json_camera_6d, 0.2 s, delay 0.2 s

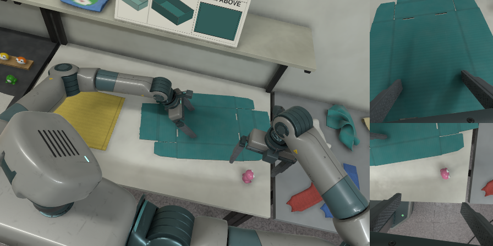R 219 137 856, -15 52 84, 95 31 -3, 128. L 31 -6 1157, 46 45 77, 4 85 -52, 127. Base. Camera 1745, 14 -52 -84
{"right": {"position": [0.219, 0.137, 0.856], "rotation": [0.279, -0.793, 0.542, 0.949, 0.314, -0.029], "gripper": 0.128}, "left": {"position": [0.031, -0.006, 1.157], "rotation": [0.888, -0.266, -0.375, 0.036, 0.853, -0.520], "gripper": 0.127}, "base": [0.000, 0.000, 0.000]}

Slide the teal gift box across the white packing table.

{"right": {"position": [0.219, 0.136, 0.856], "rotation": [0.279, -0.793, 0.541, 0.949, 0.313, -0.030], "gripper": 0.128}, "left": {"position": [0.018, 0.010, 1.151], "rotation": [0.893, -0.281, -0.351, 0.066, 0.855, -0.515], "gripper": 0.128}, "base": [0.000, 0.000, 0.000]}
